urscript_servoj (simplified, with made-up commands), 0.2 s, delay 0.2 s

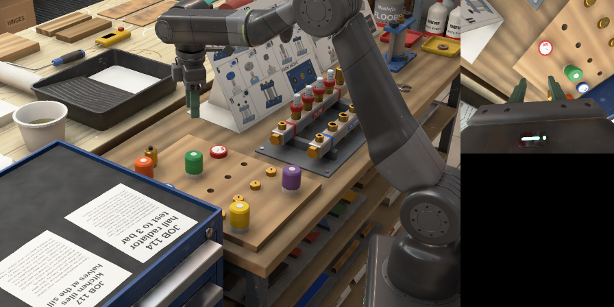R joints 18 43 56 0 80 -45, 616 -253 140, 0 0 -100, -45 89 0, 45. Torso joints 408. Base. Camera 230 1045 846, 19 -83 -53, -97 -22 0
servoj([0.3189, 0.7579, 0.9834, -0.0019, 1.4003, -0.7849])
rq_move(150)
set_torso([0.408])
set_base([0.000, 0.000, 0.0000])

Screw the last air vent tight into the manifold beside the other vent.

servoj([0.2001, 0.8303, 0.8797, 0.0017, 1.4293, -1.1793])
